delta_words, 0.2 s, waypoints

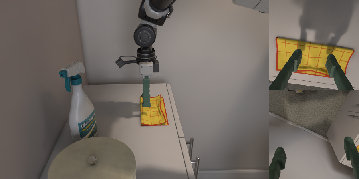R 461 126 788, 0 100 0, -82 0 -57, 124. L 30 443 755, 0 100 1, 1 -1 100, 53. Camera 1298, -1 47 88, 100 3 0

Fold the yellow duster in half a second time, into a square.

R right 0 L down 1 tipaway 0 close 19
